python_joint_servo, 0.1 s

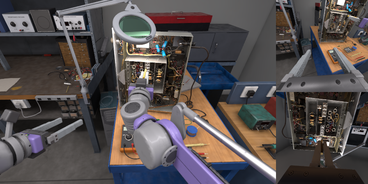R joints -28 -8 86 75 -39 -76, 552 -43 1257, 99 -17 0, 17 99 0, 7. L joints 35 -32 80 75 59 107, 380 222 1176, 85 -37 -37, -31 -93 21, 80. Torso joints 242. Camera 48 -2 1533, 81 -2 -58, -3 -100 0
right.servo_j([-0.487, -0.134, 1.495, 1.307, -0.675, -1.334])
right.gripper.move(0.007)
left.servo_j([0.618, -0.559, 1.393, 1.308, 1.022, 1.875])
left.gripper.move(0.080)
torso.move(0.242)

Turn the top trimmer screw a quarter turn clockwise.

right.servo_j([-0.479, -0.128, 1.494, 1.304, -0.666, -1.330])
right.gripper.move(0.000)
